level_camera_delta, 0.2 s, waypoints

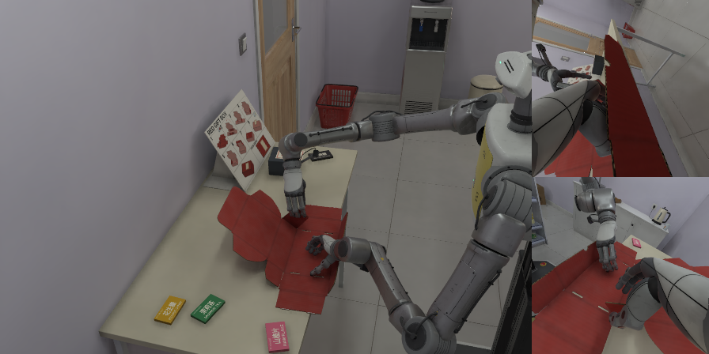R 81 1118 1480, 20 98 -5, -19 -1 -98, 46, tips 14 20 134, 25 82 135, 6 82 135, -12 82 132. L 108 1196 1285, -60 80 11, -6 9 -99, 79, tips 11 -3 134, 25 -99 135, 6 -99 135, -11 -99 131. Base. Camera 2064, -3 55 83, 100 5 0

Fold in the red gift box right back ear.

R496528500498499495490t501503500i500493500m500493500r500492499 L499514499500500498485t501495500i504500501m501500501r500500500 B500501500
